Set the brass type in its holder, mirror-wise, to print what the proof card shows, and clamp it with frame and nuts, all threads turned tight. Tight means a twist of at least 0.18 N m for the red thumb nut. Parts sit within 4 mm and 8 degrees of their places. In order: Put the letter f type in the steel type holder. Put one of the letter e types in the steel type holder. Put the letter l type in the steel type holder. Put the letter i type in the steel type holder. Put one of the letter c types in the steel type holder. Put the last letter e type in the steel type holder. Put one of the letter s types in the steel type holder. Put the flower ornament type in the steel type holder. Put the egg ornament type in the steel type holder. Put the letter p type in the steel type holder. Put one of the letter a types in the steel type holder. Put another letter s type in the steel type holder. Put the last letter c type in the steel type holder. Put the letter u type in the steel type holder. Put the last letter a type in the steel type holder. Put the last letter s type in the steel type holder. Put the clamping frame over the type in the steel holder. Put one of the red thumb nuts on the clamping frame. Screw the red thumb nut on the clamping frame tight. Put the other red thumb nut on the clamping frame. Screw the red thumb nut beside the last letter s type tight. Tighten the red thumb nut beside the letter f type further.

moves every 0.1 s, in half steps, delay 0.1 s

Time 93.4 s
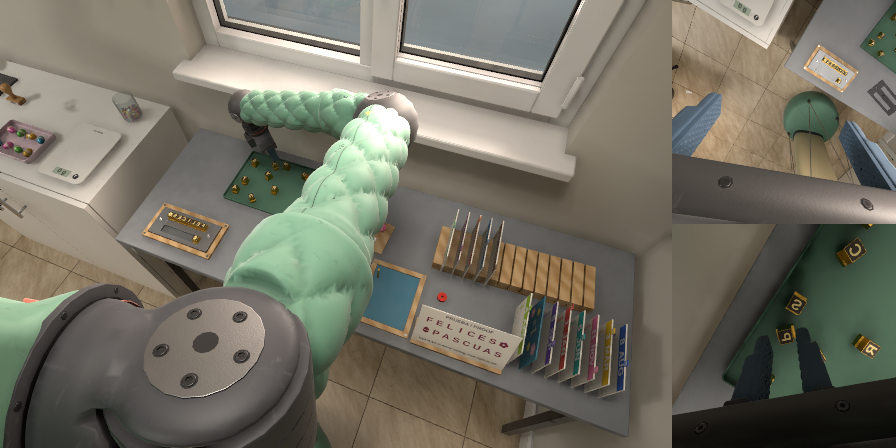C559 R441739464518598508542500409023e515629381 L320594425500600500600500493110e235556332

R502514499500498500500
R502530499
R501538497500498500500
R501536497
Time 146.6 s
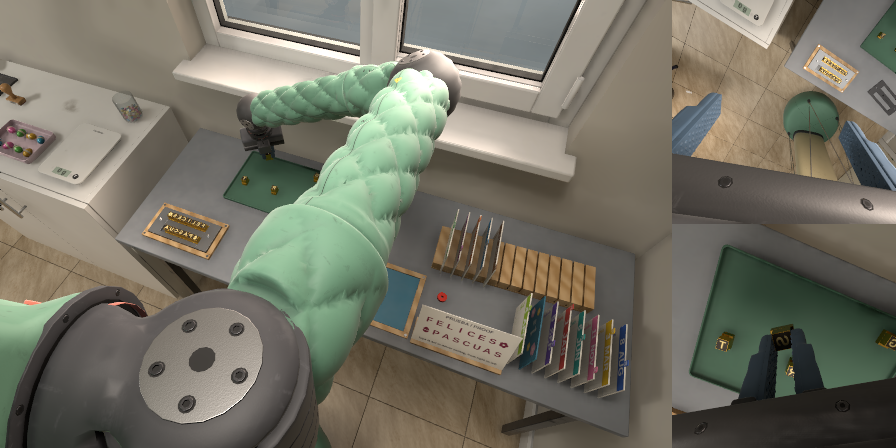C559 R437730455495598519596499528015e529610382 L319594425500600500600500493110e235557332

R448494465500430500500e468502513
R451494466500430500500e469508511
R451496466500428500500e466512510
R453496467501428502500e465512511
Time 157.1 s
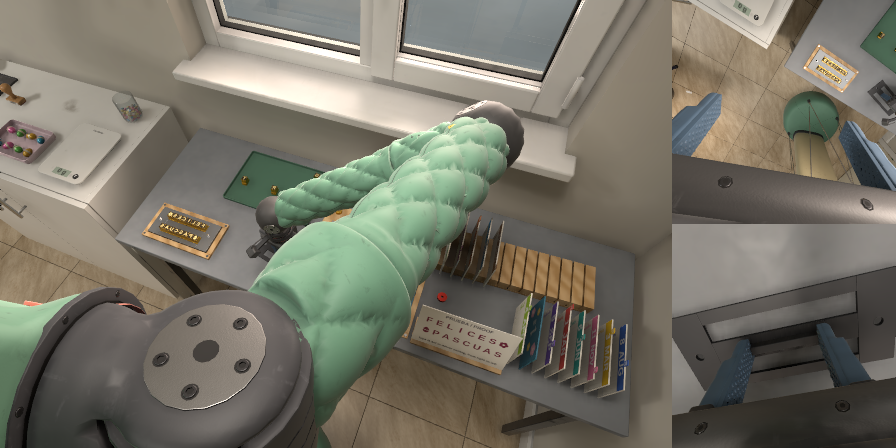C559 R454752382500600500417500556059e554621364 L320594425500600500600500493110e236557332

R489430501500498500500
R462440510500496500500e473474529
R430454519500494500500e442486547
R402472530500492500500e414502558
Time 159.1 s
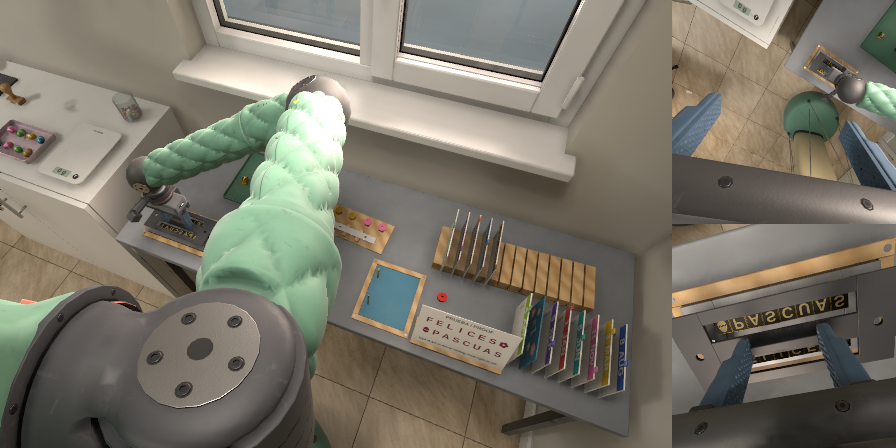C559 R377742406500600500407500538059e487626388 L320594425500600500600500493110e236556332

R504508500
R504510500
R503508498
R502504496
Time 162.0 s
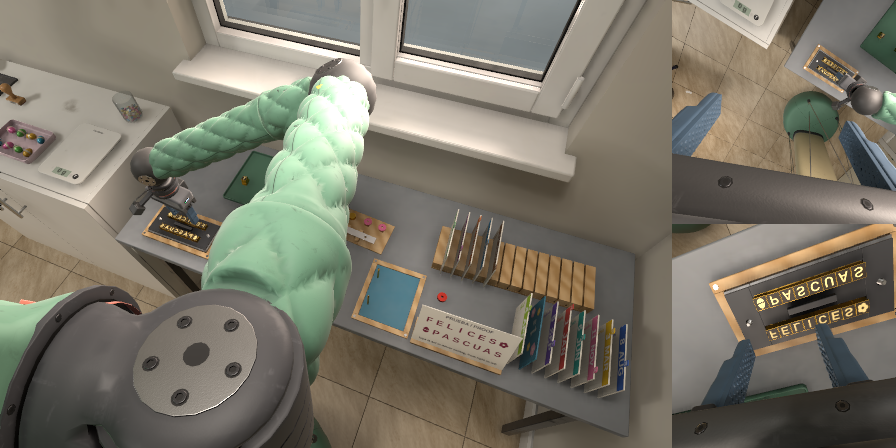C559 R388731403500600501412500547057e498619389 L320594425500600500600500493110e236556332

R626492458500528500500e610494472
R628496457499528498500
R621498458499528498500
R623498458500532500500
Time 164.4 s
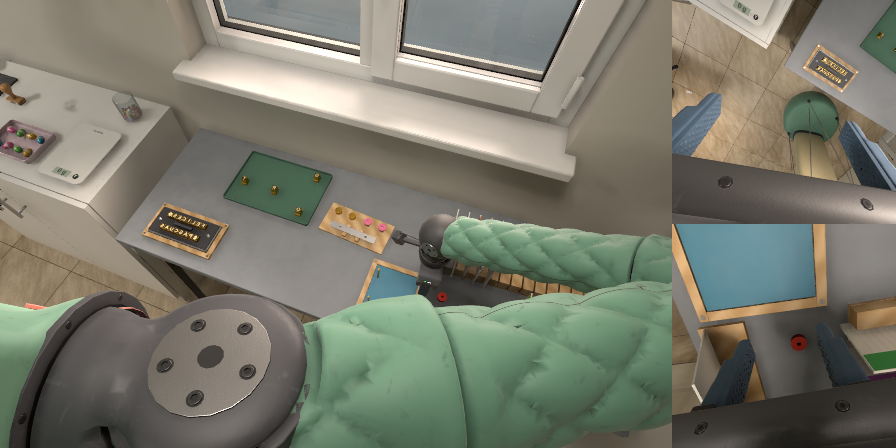C559 R546731352499600500531500595057e609593282 L320594425500600500600500493110e236557332

R558542481501510497500
R527538491502506499500
R509524495500502500500
hold
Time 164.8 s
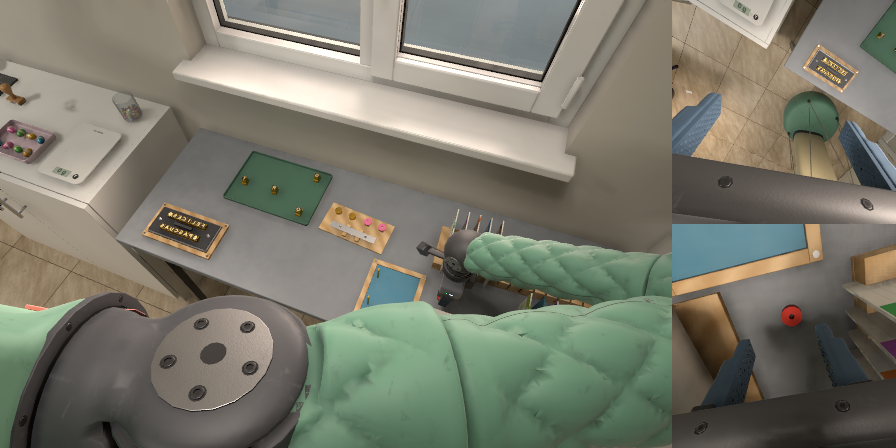C559 R557740349500600500538500593057e609593277 L320594425500600500600500493110e236557332

hold
hold
hold
hold
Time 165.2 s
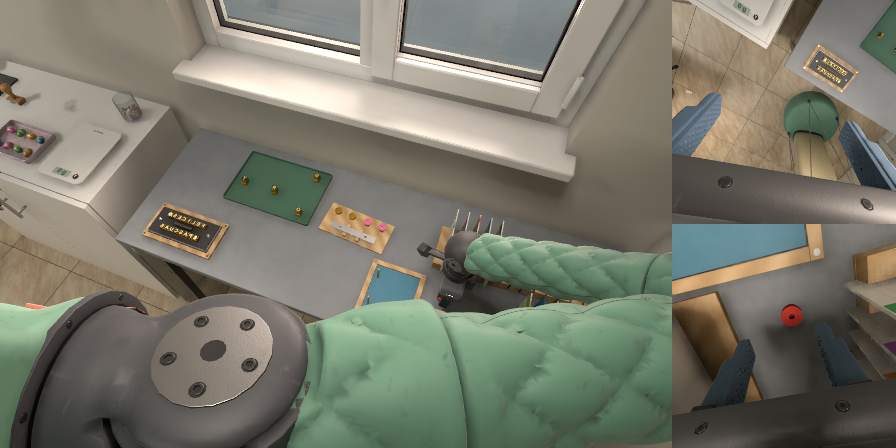C559 R557740348500600500537500593057e609594277 L320594425500600500600500493110e236557332

R497498499
R496498500
hold
hold
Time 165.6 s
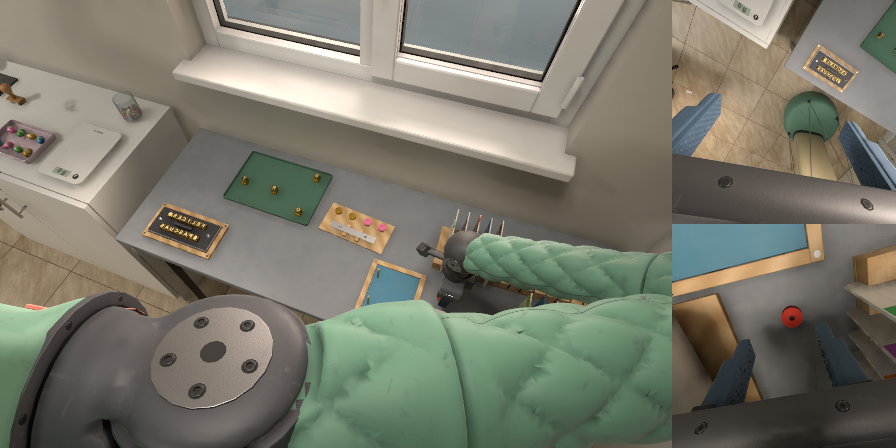C559 R557740349500600500537500593057e609594278 L320594425500600500600500493110e236557332

hold
R498516497e495508531
R497536495
R499548498
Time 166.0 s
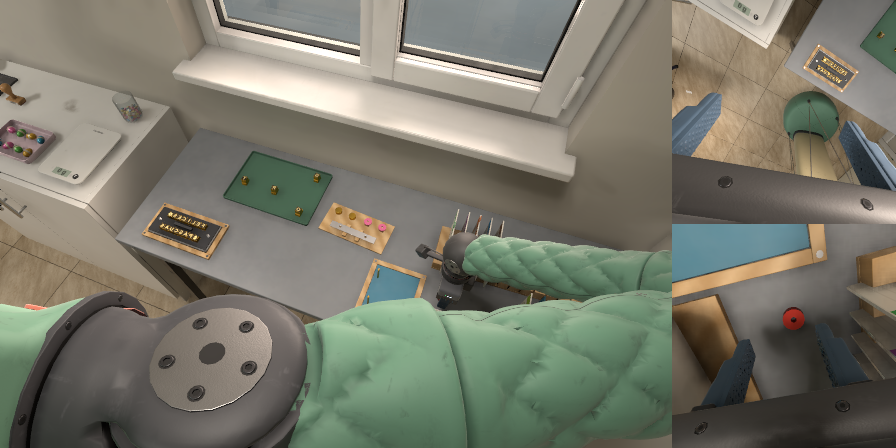C559 R556743349500600500537500593057e609594279 L320594425500600500600500493110e236557332

R500550496
R498540497
R498528497
R499514498
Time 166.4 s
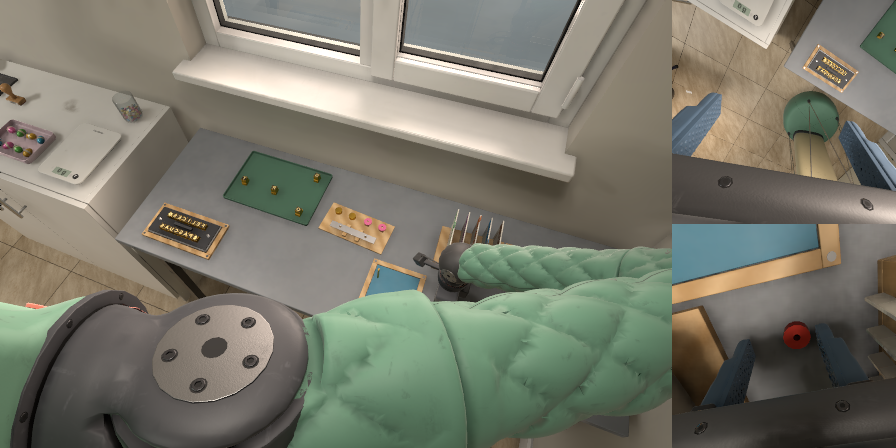C559 R556753348500600500537500593057e607599286 L320594425500600500600500493110e236557332

hold
hold
R499496498500500500460
R499496498500500500460
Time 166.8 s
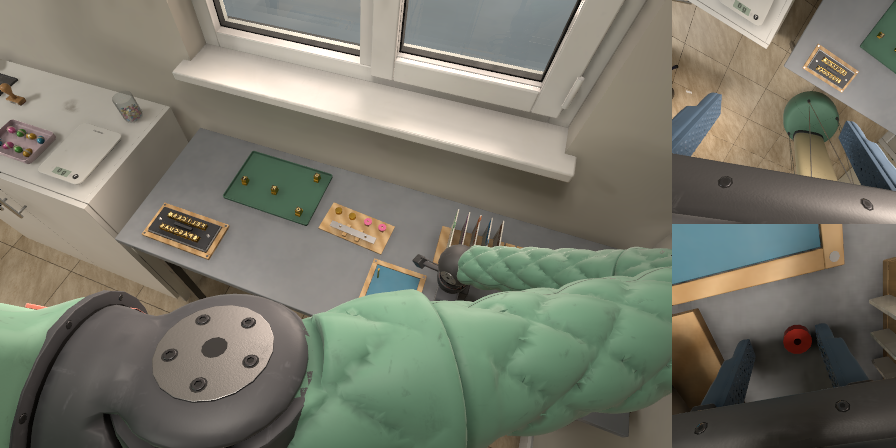C559 R556754348500600500537500593057e607600287 L320594425500600500600500493110e236557332

R499498498500500500460
R499498498500500500460
R499498498500500500474
hold
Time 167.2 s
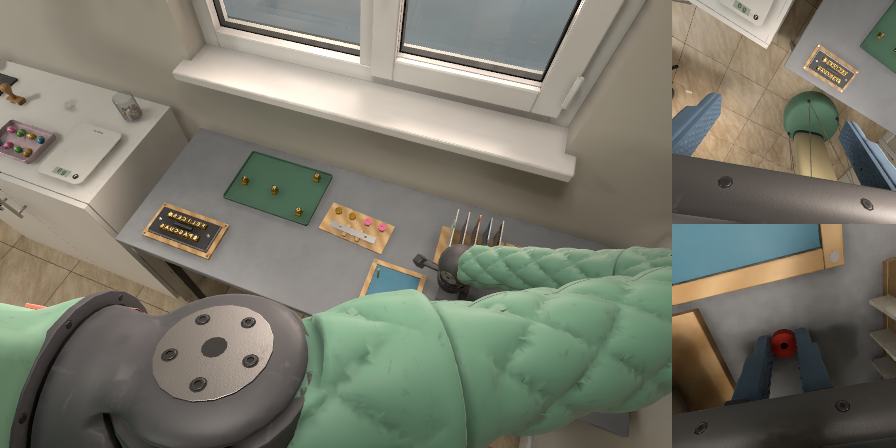C559 R556754348500600500537500593023e607600287 L320594425500600500600500493110e236557332

hold
hold
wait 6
R501498497
hold
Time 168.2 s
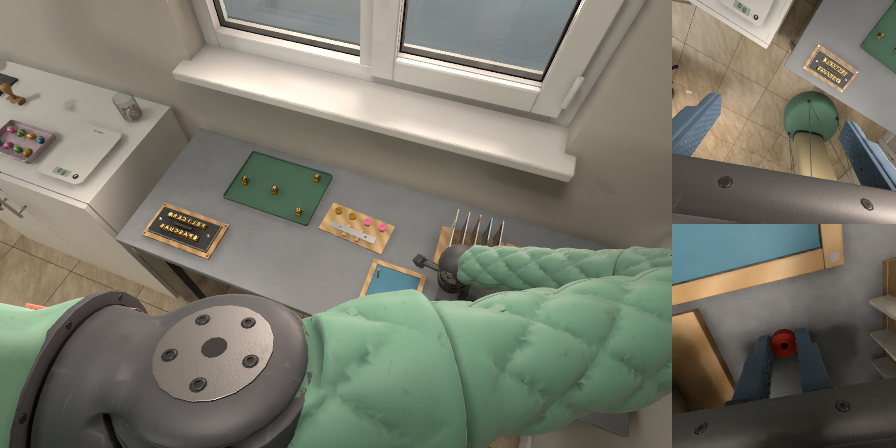C559 R556754348500600500537500593022e607600287 L320594425500600500600500493110e236557332

hold
hold
R499474498
R497448499
R493434499
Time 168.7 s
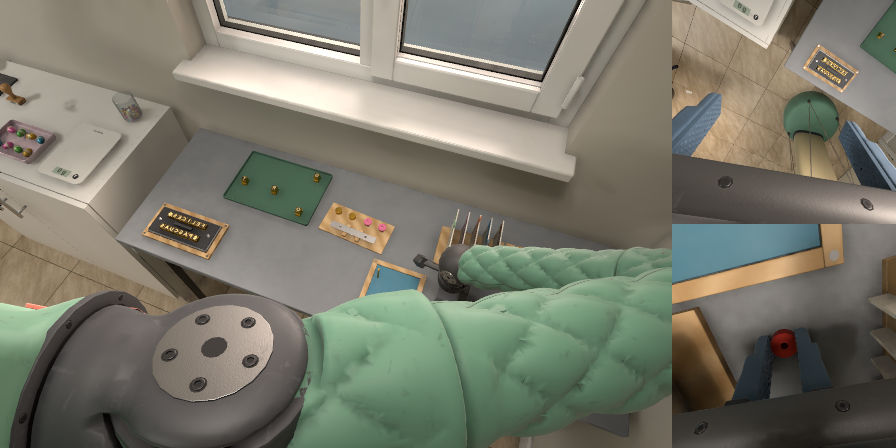C559 R556752348500600500537500593022e607599286 L320594425500600500600500493110e236557332

R480434505500498500500
R456442516500488500500
R426450528500476500500e492502543
R400460539500462500500e485510575
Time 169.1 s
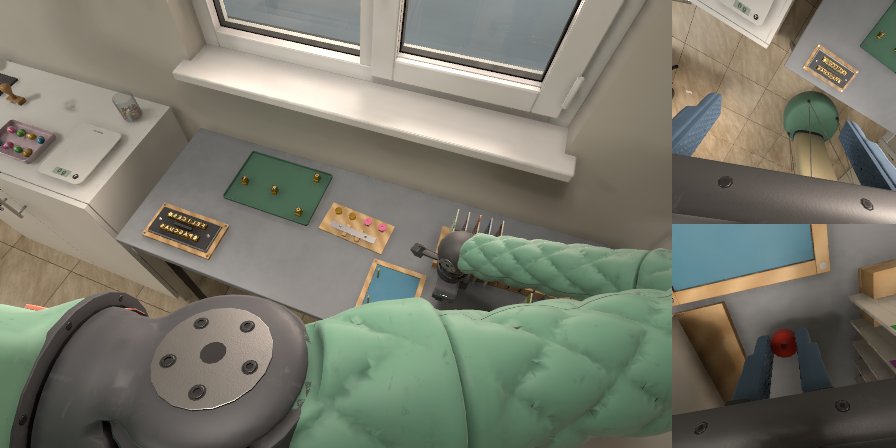C559 R552739350500600500534500594022e609595280 L320593425500600500600500493110e236557332

R385470540500454500500
R374478542500446500500
R376486536500442500500
R373490536500436500500e452528626
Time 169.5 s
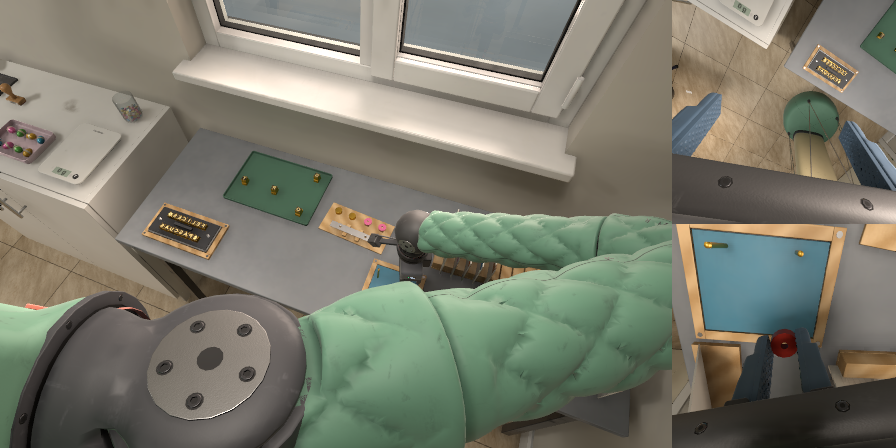C559 R529733358500600500502500600022e605598297 L320594426500600500600500493110e236557332

R374496533500434500500e445522633
R371496537501430502500e431522638
R373498536501428502500e421520637
R376498536500428500500
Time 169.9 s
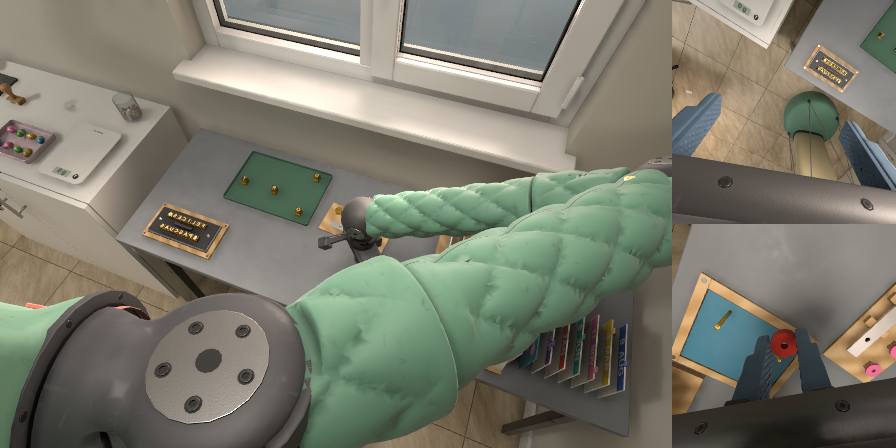C559 R501732366500600500454500589022e594603323 L320594425500600500600500493110e236557332

R377498535500428500500
R378498533500428500500
R379496534501428502500e393500619
R379496534501428502500e384494615
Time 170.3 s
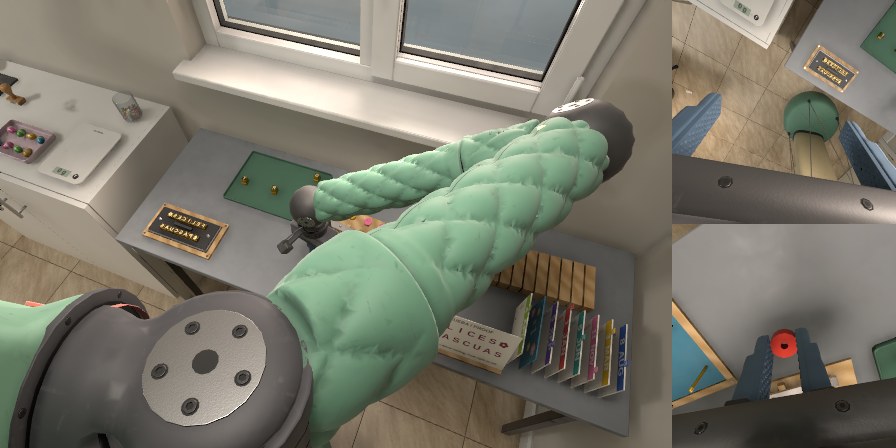C559 R474732375500600500415501552022e575606349 L320594425500600500600500493110e236557332

R376498536501428502500
R377498535500430500500
R375498535500430500500
R377496535500434500500
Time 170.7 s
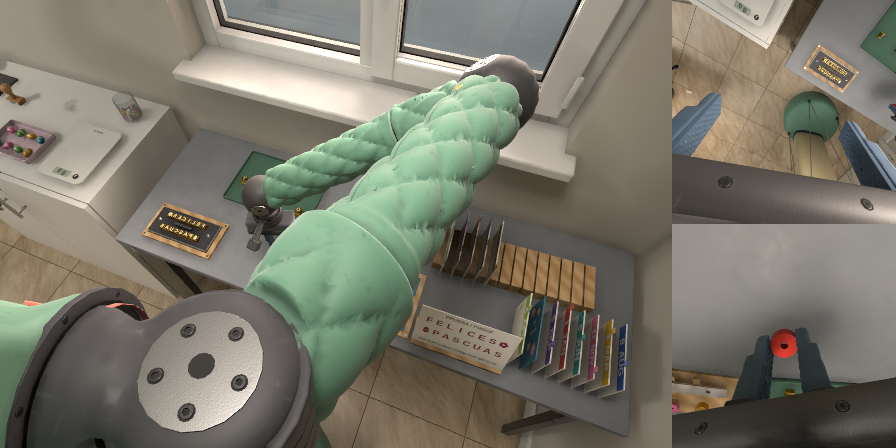C559 R448732383500600500400500501022e550604372 L319594425500600500600500493110e235557332

R376496536501436502500e367492569
R374496537501440502500e360496561
R376500534500446500500e365502549
R387504532500454500500e377512535
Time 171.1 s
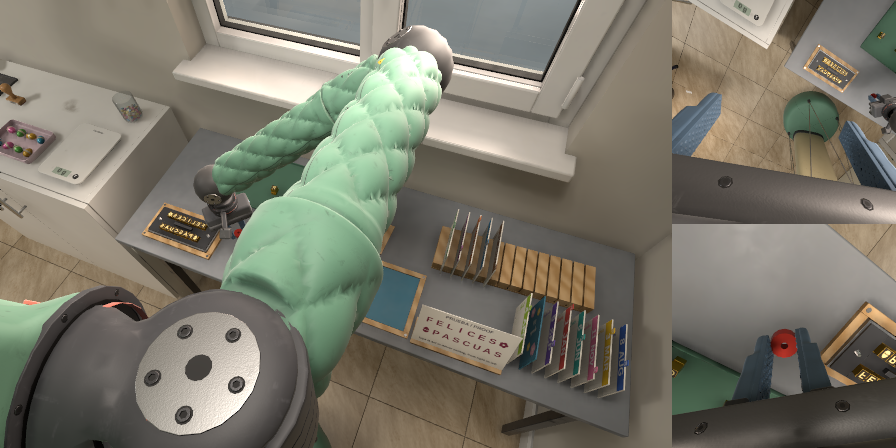C559 R420732391500600500411500455022e522602387 L319594425500600500600500493110e236557332

R401508529501462502500e394518524
R427516521501476502500e420524513
R454520512501490502500e441528506
R481514504
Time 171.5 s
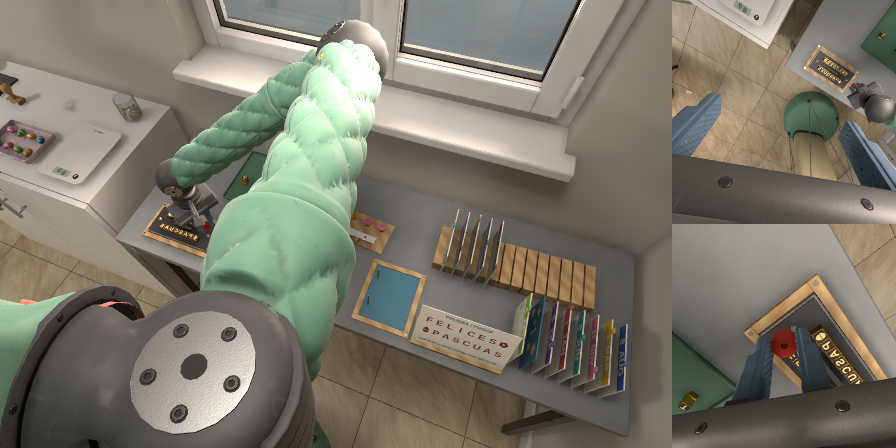C559 R399735397501600500427500432022e500604392 L319594425500600500600500493110e236556332

hold
hold
hold
hold
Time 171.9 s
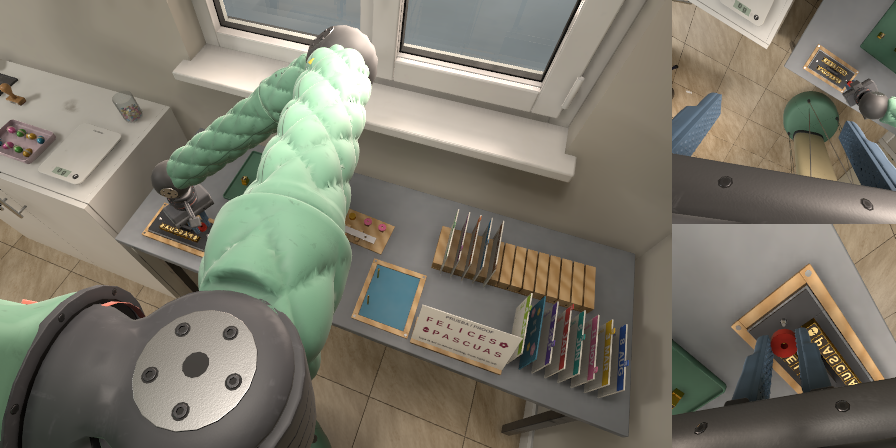C559 R396737398500600500427500432022e498606393 L320594425500600500600500493110e236556332

R499498498
R499506498
R502522499500498500500
R503532498
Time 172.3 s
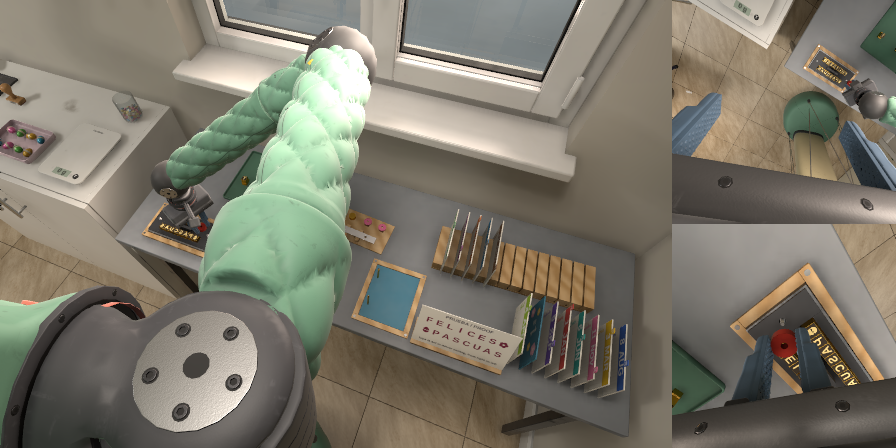C559 R396738398500600500427500432022e497607393 L319594425500600500600500493110e236557332

R503534498
R503526498
R502518499
R502510499
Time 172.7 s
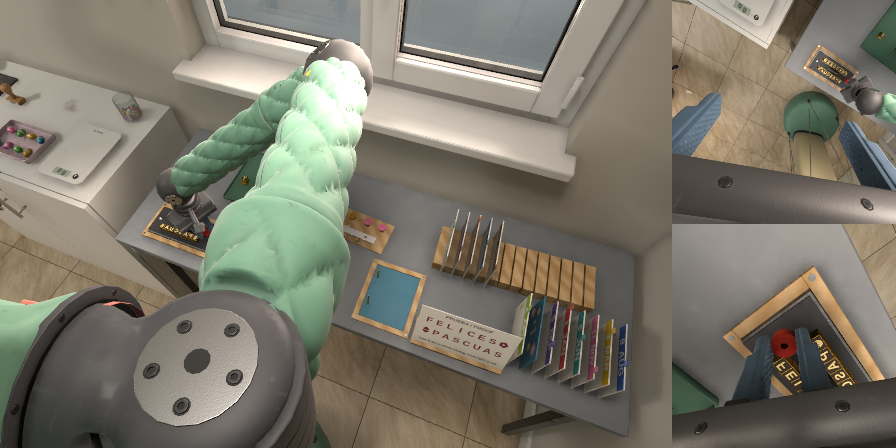C559 R396745398500600500428500431022e496612392 L320594425500600500600500493110e236556332

R501508497
R501504497
hold
hold
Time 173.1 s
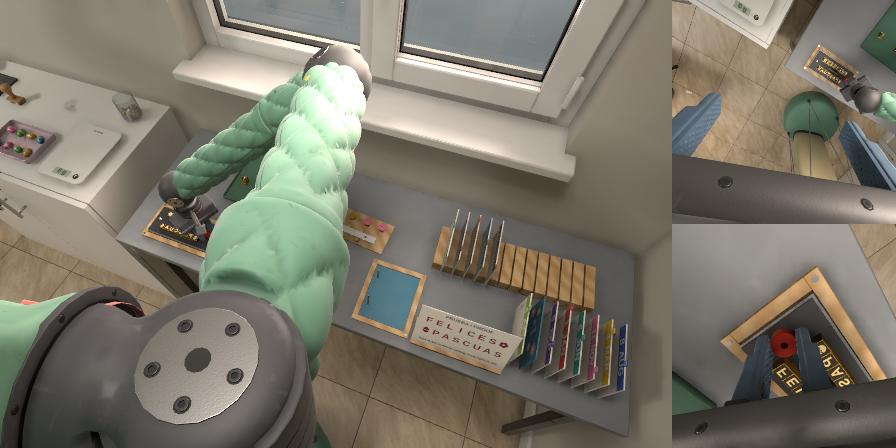C559 R396747398500600500428500431023e495613391 L320594425500600500600500493110e236556332

R501498497
hold
hold
R501498497
R501500497500508500500
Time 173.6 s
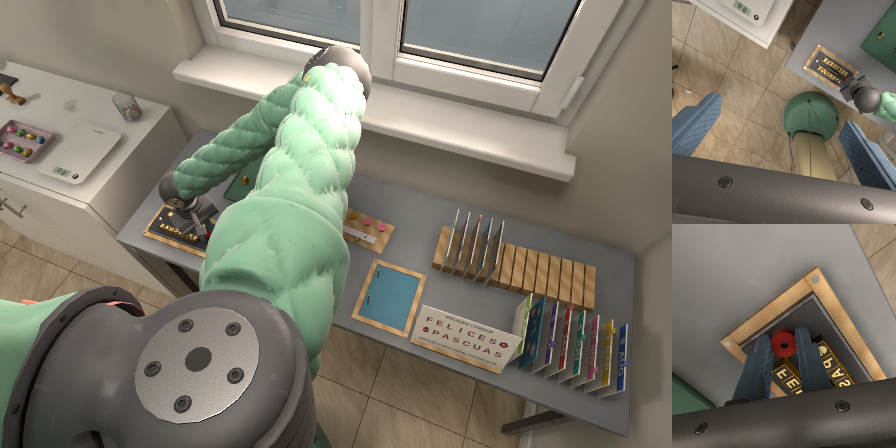C559 R396747398500600500428500431022e495614391 L320594425500600500600500493110e236557332

R501500497500548500500
R498500497501592502500e511540487
R498500497501612502500
R498500497500616500500
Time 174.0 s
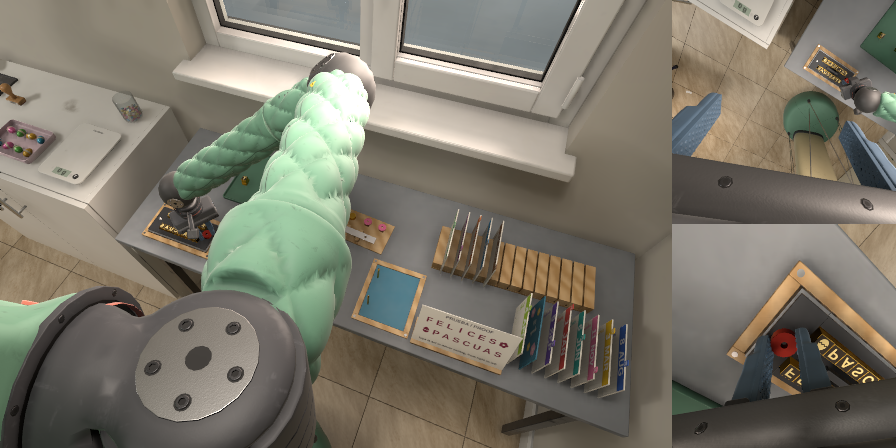C559 R396747398500600500409500459022e498617390 L320594425500600500600500493110e236557332

R498500497500618500500e515554478
R496500498501618502500
R496500498501618502500
R496500498501618502500e513556474
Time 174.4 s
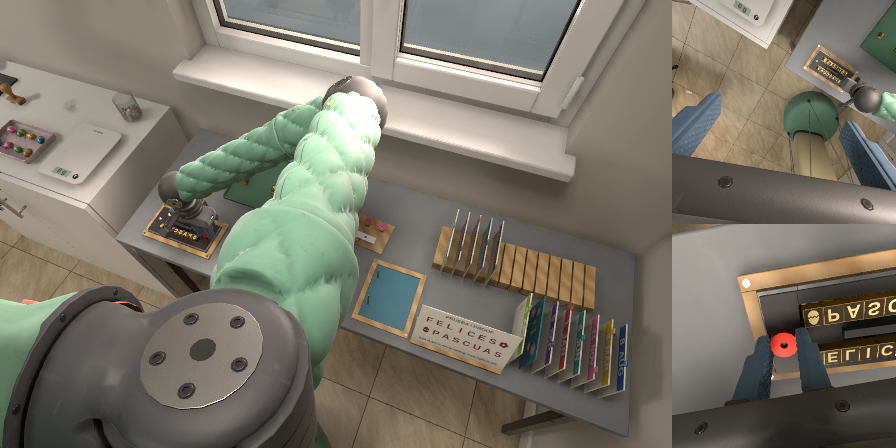C559 R396748398501600500409501541022e503626385 L320594425500600500600500493110e236556332

R497500499501616502500
R497500499501618502500
R497500499501616502500e505558469
R497500499501616502500
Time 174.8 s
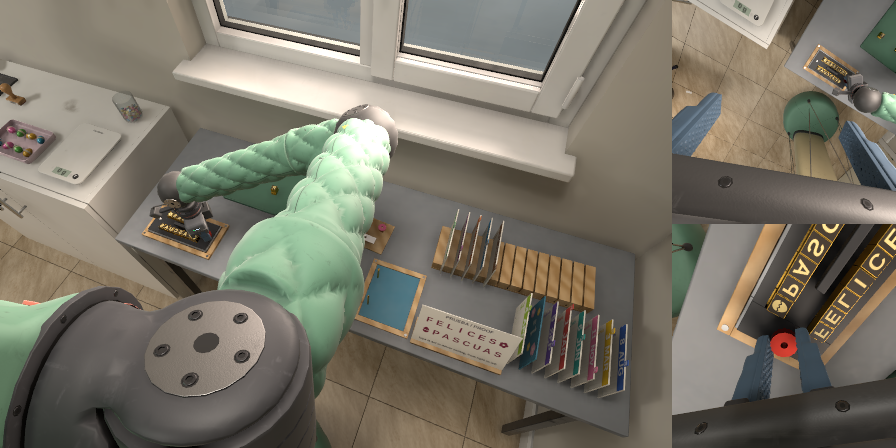C559 R396748399501600500482500598022e509640378 L320594425500600500600500493110e236557332

R496500500501618502500e505556468
R497500499502618503500
R498500501502616503500
R498500501501618502500e500558459
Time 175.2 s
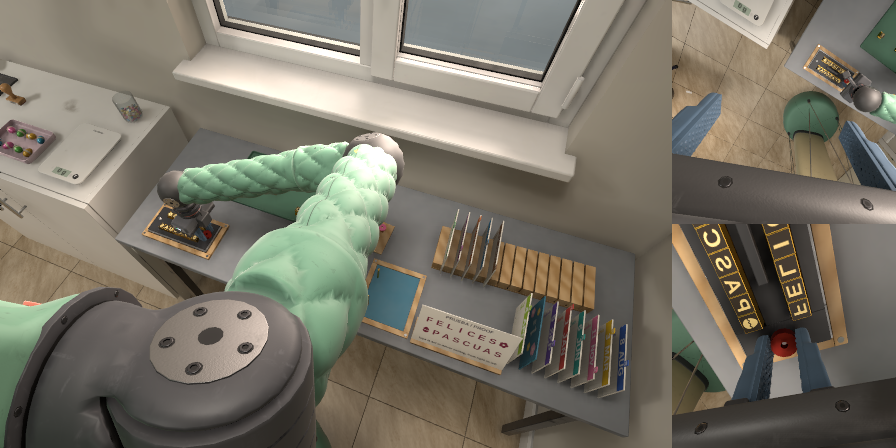C559 R396748399501600500554499584022e511648373 L320594425500600500600500493110e236557332

R498500501501620502500
R498500501501618502500e495556459
R498500501502616503500
R500500500504610502500
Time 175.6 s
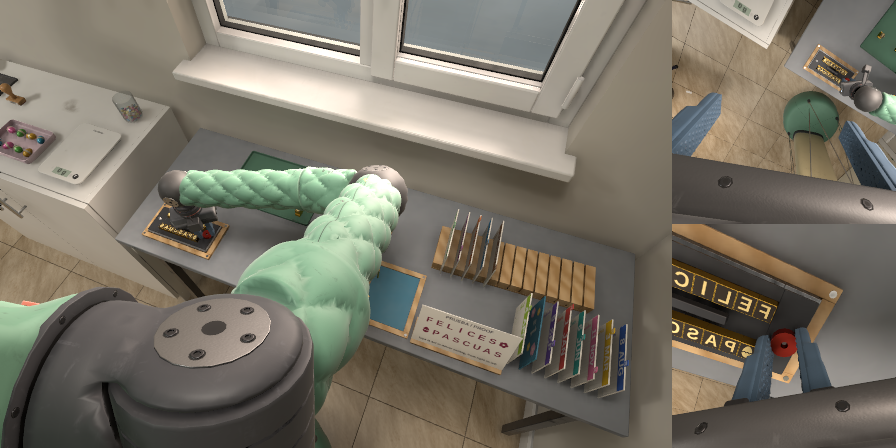C559 R396748399501600499599499514022e512660364 L320594425500600500600500493110e236557332

R499500498501572502500e489534472
hold
hold
hold
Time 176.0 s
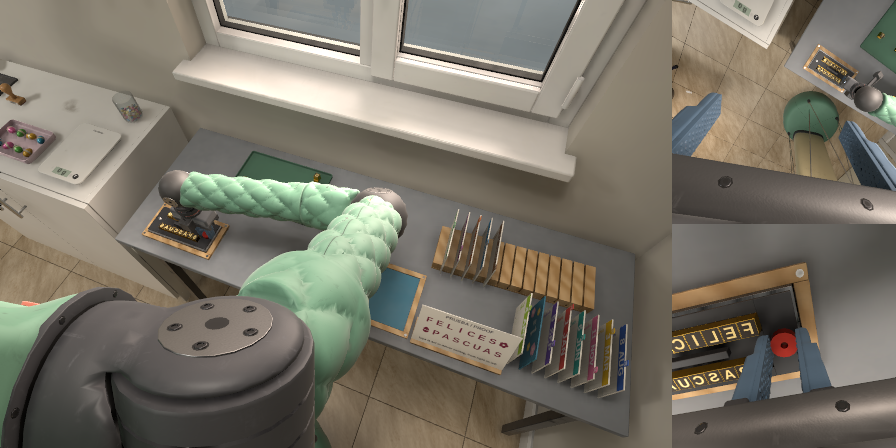C559 R396748399501600500593499463022e512667358 L320594425500600500600500493110e236556332

R499500498501502502513
hold
hold
hold
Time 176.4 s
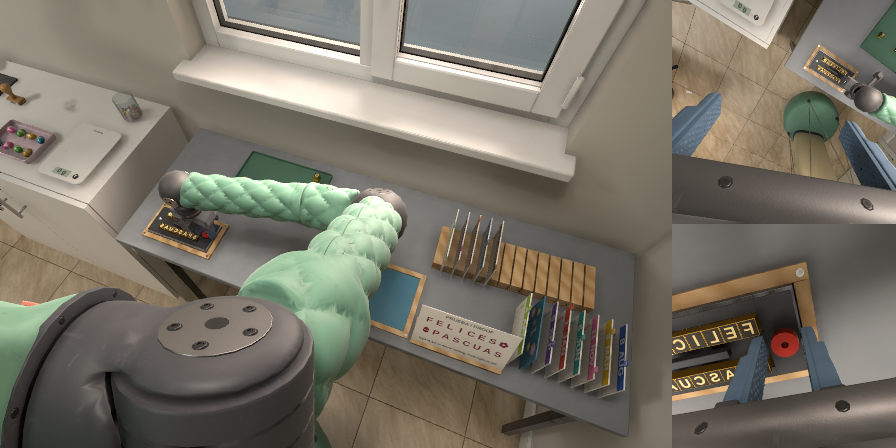C559 R396748399500600500593500462035e512667357 L320594425500600500600500493110e236556332

R502494499
R502488496
R501482495500492500500
R501486495500454500500
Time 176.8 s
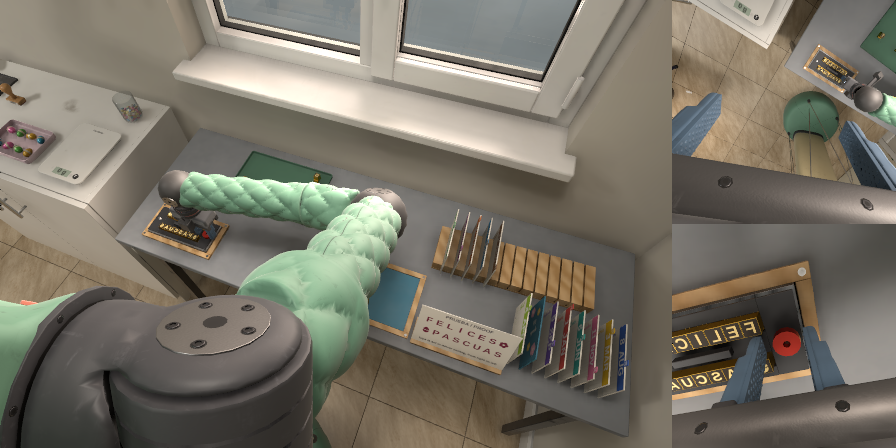C559 R396747399500600500592500462035e513667357 L320594425500600500600500493110e236556332

R501494497500414500500e493458541
R500498500500394500500
R502496499500390500500
R502496496500392500500e487448542
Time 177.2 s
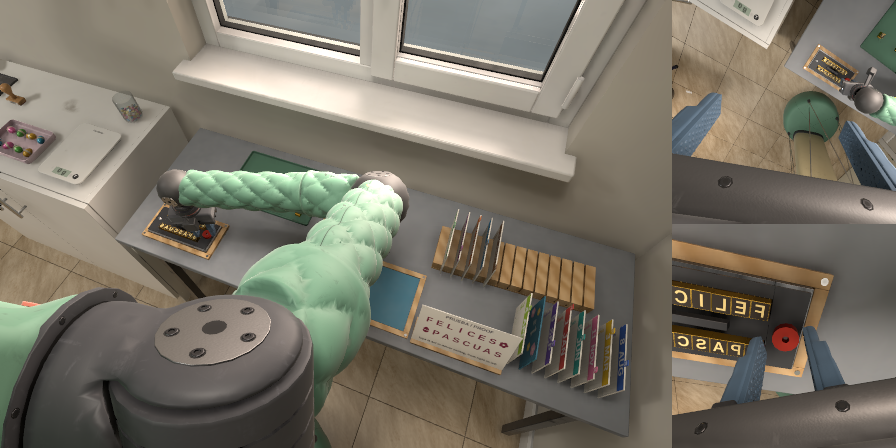C559 R395746399500600500599500514035e513659364 L320594425500600500600500493110e236557332

R502496499500392500500
R502496499500390500500e480448541
R501496497498390501500
R501496497499390498500e475450537
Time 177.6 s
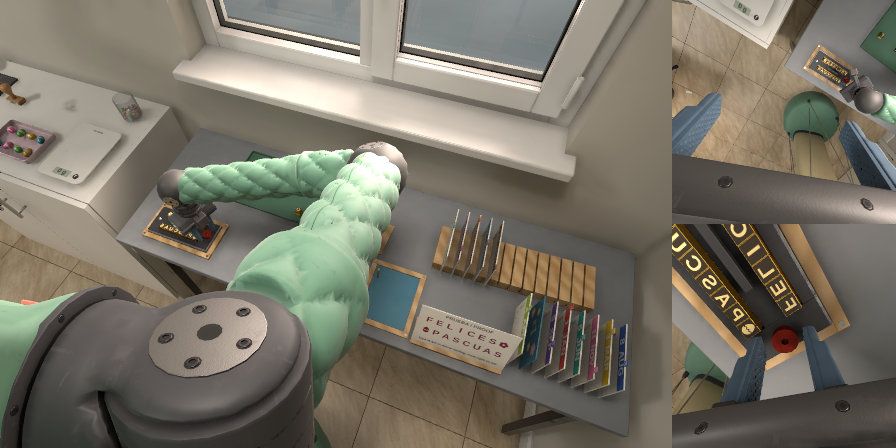C559 R396746399500600501559500581035e512648372 L320594425500600500600500493110e236556332

R501496497499392498500
R502496499500392500500
R503498498498392501500e476456530
R501496497500390500500
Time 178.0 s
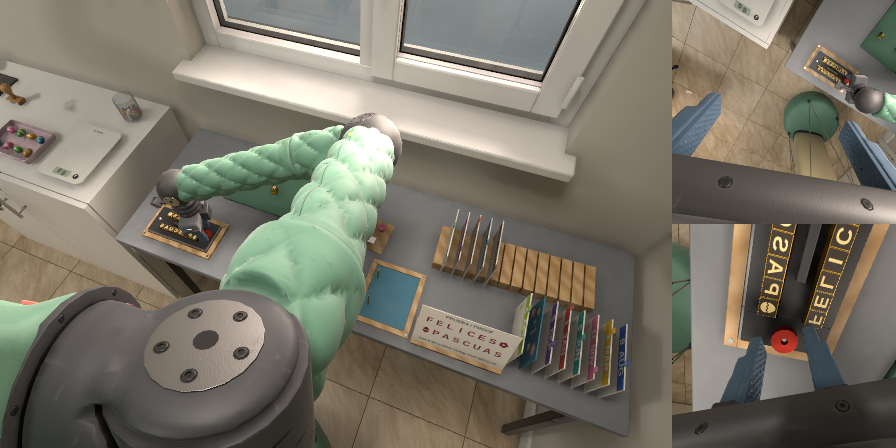C559 R395746399500600500482500598035e509638379 L319594425500600500600500493110e236556332

R501496497500392500500
R502496496500390500500e468458525
R502496499500392500500
R502496499500392500500
